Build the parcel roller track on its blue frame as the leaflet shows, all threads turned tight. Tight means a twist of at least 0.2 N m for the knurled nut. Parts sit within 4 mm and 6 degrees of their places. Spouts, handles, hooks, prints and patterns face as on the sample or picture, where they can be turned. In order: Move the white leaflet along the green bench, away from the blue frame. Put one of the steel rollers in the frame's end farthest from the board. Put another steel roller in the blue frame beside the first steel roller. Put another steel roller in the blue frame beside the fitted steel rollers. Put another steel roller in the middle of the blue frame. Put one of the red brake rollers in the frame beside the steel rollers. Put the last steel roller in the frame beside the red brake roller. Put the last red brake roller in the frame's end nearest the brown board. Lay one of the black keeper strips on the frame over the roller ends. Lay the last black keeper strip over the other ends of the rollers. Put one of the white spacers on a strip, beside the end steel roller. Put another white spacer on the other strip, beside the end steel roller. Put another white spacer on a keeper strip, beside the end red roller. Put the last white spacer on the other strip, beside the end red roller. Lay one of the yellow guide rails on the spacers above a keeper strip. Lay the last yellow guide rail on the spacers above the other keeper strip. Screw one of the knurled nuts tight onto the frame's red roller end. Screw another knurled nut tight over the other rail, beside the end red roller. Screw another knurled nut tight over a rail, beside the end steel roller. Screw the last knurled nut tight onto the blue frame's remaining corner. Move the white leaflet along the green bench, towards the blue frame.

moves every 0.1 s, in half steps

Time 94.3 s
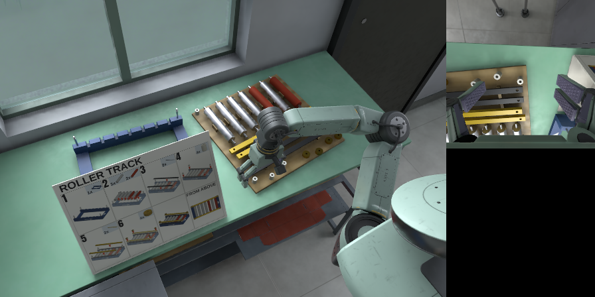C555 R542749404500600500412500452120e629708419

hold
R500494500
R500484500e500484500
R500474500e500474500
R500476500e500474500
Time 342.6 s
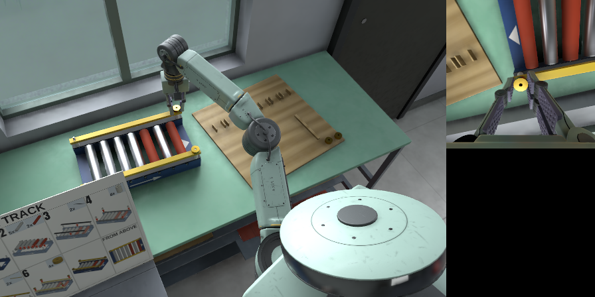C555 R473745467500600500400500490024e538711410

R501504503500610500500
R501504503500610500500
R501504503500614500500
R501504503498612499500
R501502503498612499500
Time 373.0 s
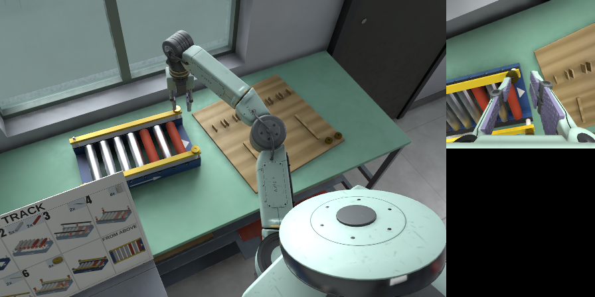C555 R477741466500600500599500516036e541704407

R602494488500470500500
R611500487499466502500
R614500486499464502500
R614500486498464499500
R616500487498462499500
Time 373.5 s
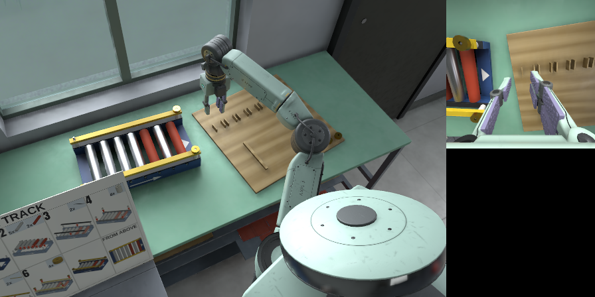C555 R507740463500600501588500547036e569702404

R616500487498462499500
R614500486498464499500
R616500487498464499500
R613500488500464500500
R616500487500462500500
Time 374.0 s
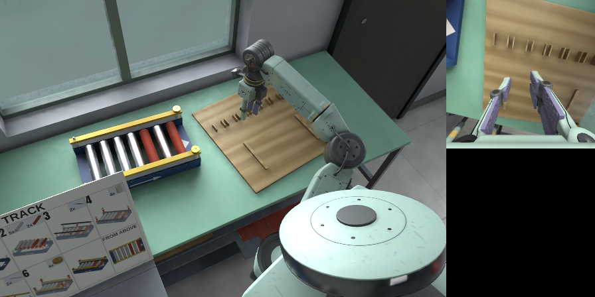C555 R537740460500600501568500573036e592704395

R614500486498462499500
R614500486498462499500
R611500487500464500500
R616502487501464498500
R616500487501462498500
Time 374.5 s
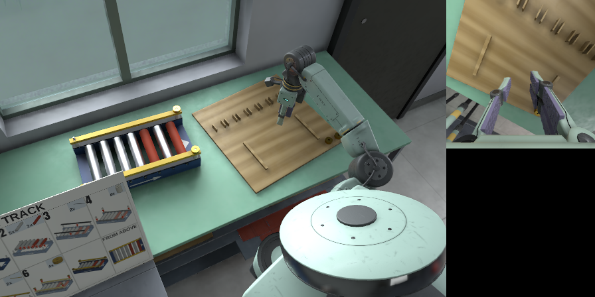C555 R566740456500600501541500591036e609708383

R613500488498462499500
R616500487498462499500e539508458
R612500486500464500500e533488451
R611500487501464498500e528488453
R607504488501462498500e525500461
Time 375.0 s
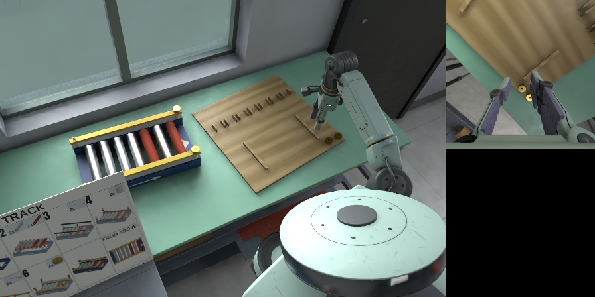C555 R595740453500600500509500600036e618709372

R593514491500464500500e523518475
R572538493500474500500e524526478
R547560496501486498500e522524479
R523570497e515510478
R510560497e511508485
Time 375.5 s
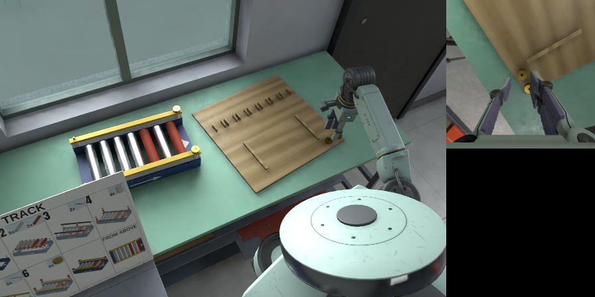C555 R609753451500600500493500600036e624714365

R503542499e508510492
R500528500
R500512500
R500504500
hold
hold
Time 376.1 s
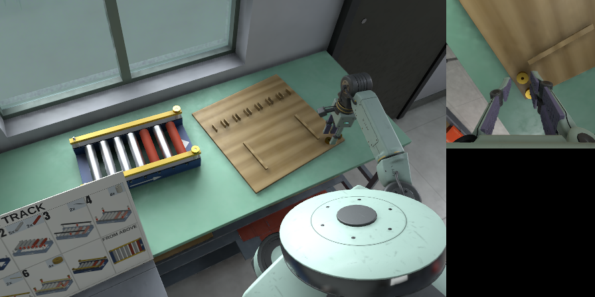C555 R609758451500600500493500600036e625716364

hold
R498506504
R500514506
R500526504
R502530501
R500528500
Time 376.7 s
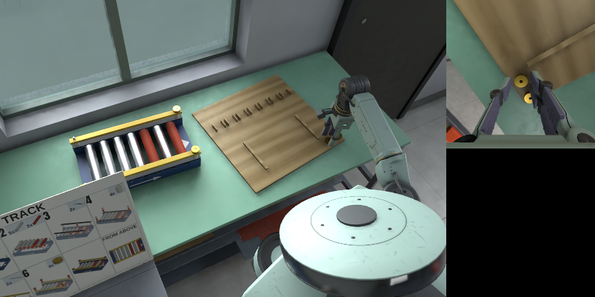C555 R609762452500600500493500600036e626718365

R500518500
R500510500
R500502500
hold
R500500500500500500478
R500500500
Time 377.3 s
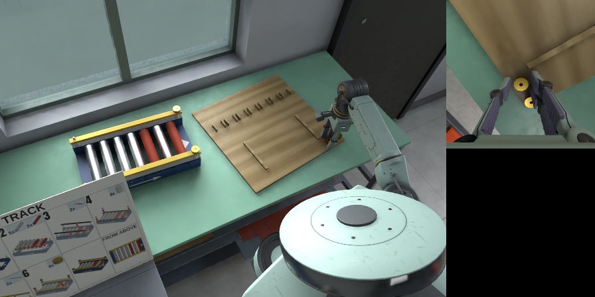C555 R609765452500600500493500600036e626719365

hold
hold
hold
hold
hold
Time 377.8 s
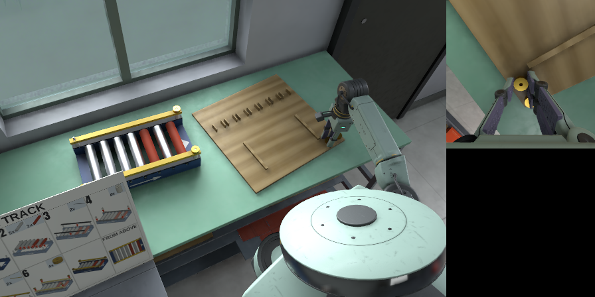C555 R609765452500600500493500600024e626719364

hold
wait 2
R500488500
R500472500
R500444500
R496424498500498500500
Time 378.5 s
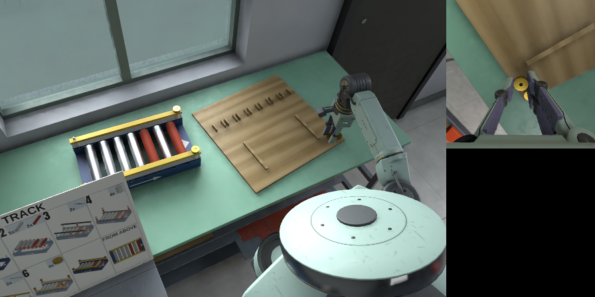C555 R609757452500600500493500600024e625716365

R481416494500494500500
R461422488498486499500
R440440484498474499500
R427462478500464500500
R407480473499460502500
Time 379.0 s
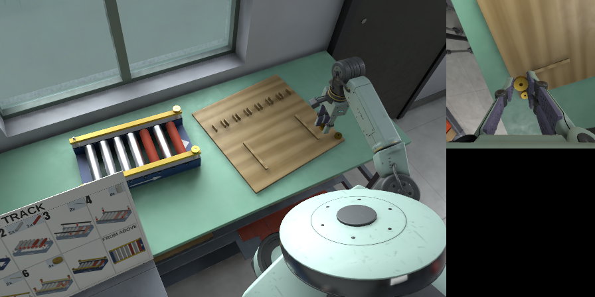C555 R598742449500600500476500597024e621708366

R398488469499460502500
R392494468499460502500
R397498471500460500500
R397502471497458501500
R400500470499460502500
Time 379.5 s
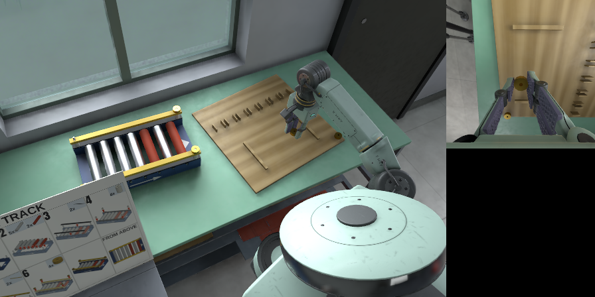C555 R571740441501600500443500582024e619707370

R400500470499460502500
R400500470500460500500e474492531
R399500471500460500500e468488536
R400500470499460502500
R397500471499458502500
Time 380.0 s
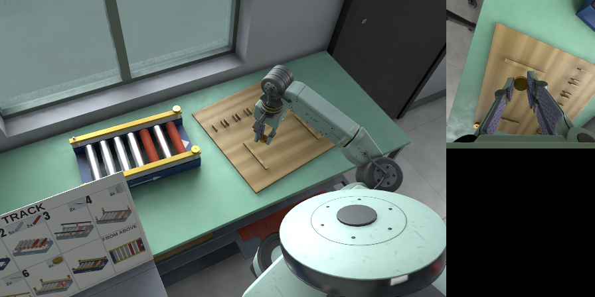C555 R546740433500600500418500557024e612706378

R399500471499458502500
R399500471500460500500
R400500470500460500500
R402500470500460500500
R402500470499460502500
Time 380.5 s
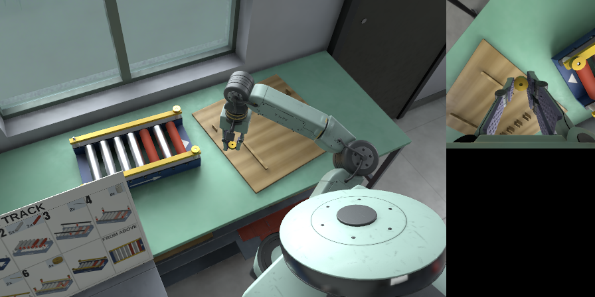C555 R517740425501600500402501521024e599705391

R397500471499458502500e432492544
R399500471499460502500
R400500470500460500500
R398500469499460502500
R400500470501458503500
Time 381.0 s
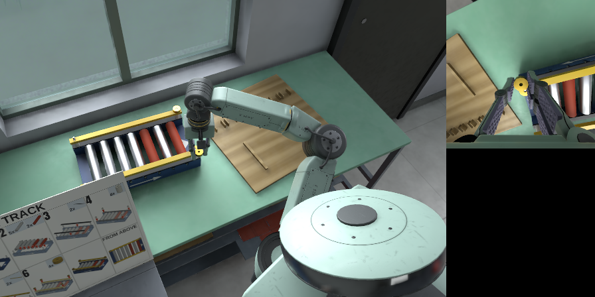C555 R494740418501600500401501488024e579704401

R402500470501460503500
R397498471502458501500
R399498471500460500500
R402500470500460500500
R402500470499460502500e406500507
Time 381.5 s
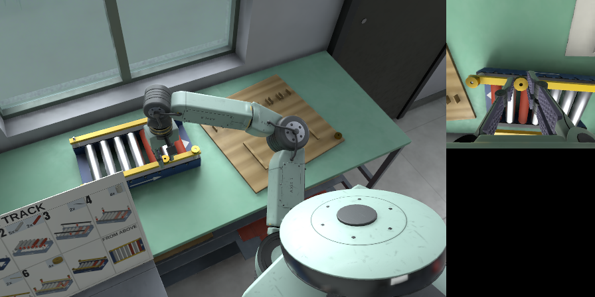C555 R466740410501600500413501450024e555704408

R400500470501460503500
R399500471501460503500
R399500471501458503500
R399502471500460500500
R400500470500460500500
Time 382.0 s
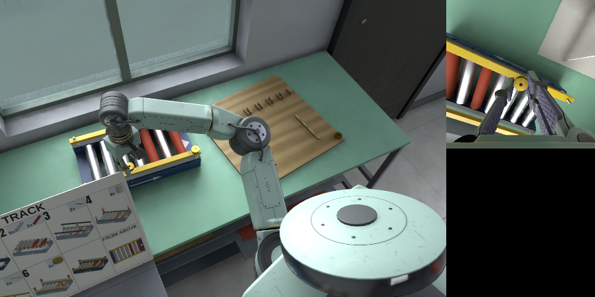C555 R443740403501600499434500425024e529705406

R397500471501462503500
R392500468501464503500
R390502468501468503500
R397502471501468503500
R411502474501468503500
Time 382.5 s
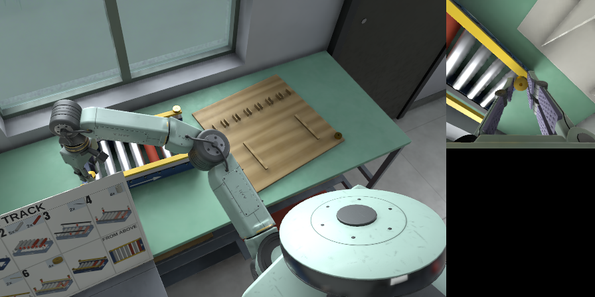C555 R413740394501600499463500407024e501707395

R441502485502472501500
R464502492502476501500
R486502498501484503500
R496502500499490502500
hold
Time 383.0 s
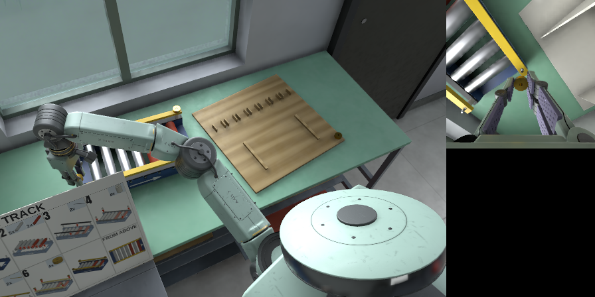C555 R407741392500600500478500402024e493708389

hold
hold
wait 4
R507502499
R515502495
R520506493
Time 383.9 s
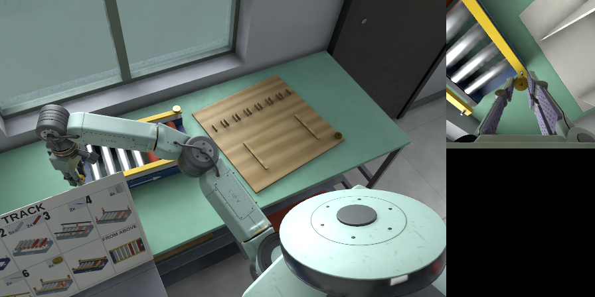C555 R409741392500600500479500402024e494709390

R520508493
R513510495500508500500
R504508500500516500500
R500506500500518500500
R500508500498520499500
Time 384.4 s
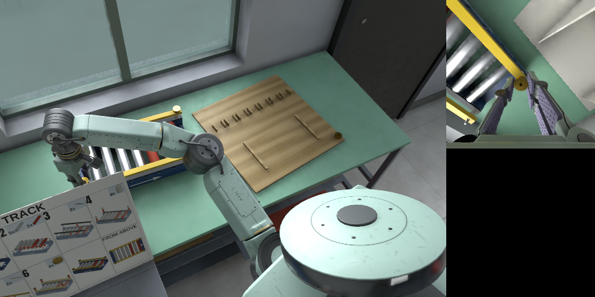C555 R411743391500600500469500405024e497709393

R500512500500520500500
R499514502500518500500
R499508502500512500500
R499502502
hold
hold
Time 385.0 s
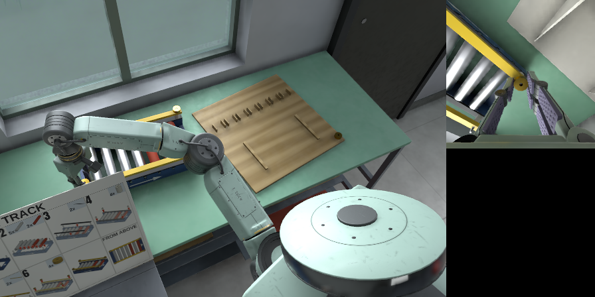C555 R411745391500600499459500409024e498710394

R499502502500544500500
R499502502501586498500
R499502502501610498500
R499502502500610500500
R499502502502612501500
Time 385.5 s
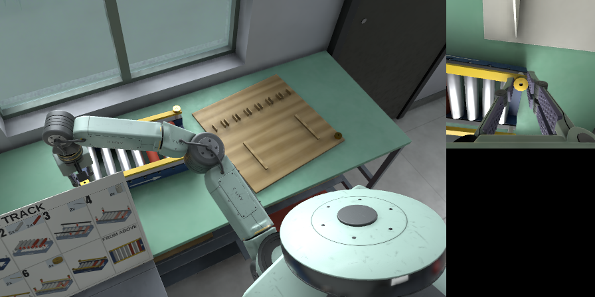C555 R411745390500600499411500454024e498708393

R498502504501612498500
R498502504501612498500e504480491
R498502504501612498500
R498502504503610499500
R498502504501612498500
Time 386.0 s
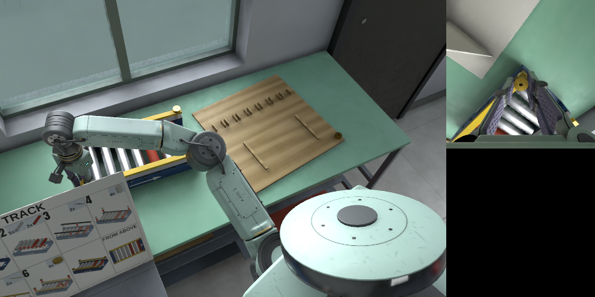C555 R411745390500600499412500548024e499704392

R498502504501614498500
R498500504501614498500
R500500504501614498500e501496498
R500500504500614500500
R500500504500610500500
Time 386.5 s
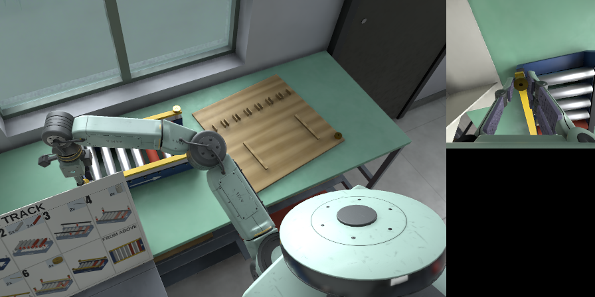C555 R411745390500600499491501600024e500701391

R500500504501612498500e501500498
R500500504501610498500e497508503
R500500504501612498500
R501500503501614498500e500500500
R501500503501614498500e500504500
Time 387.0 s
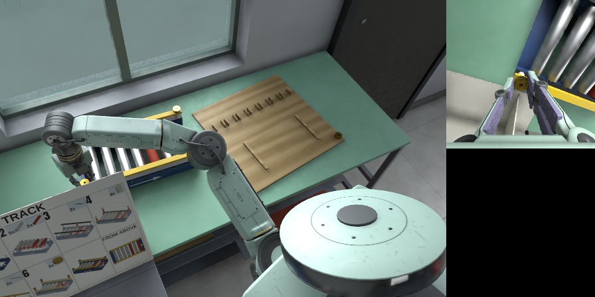C555 R410745390500600499577500563024e499701391

R501500503501614498500
R501500503501614498500e500494496
R501500503501612498500e502502501
R501500503501612498500
R501500503501612498500
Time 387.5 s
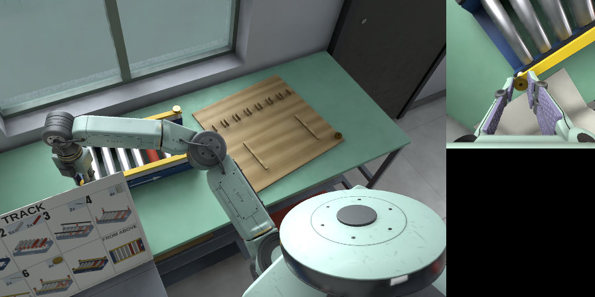C555 R411745391500600500595500470024e499701391

R501500503501612498500
R501500503500612500500
R501500503500606500500
R499500502501568498500
hold
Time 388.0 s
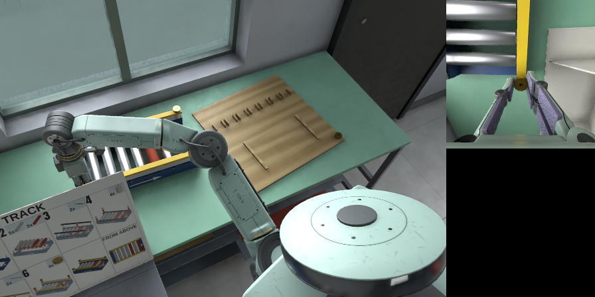C555 R411745391500600499539500408024e500698389

hold
hold
R499500502502484501510
R499500502502464501507
R499500502500428500500
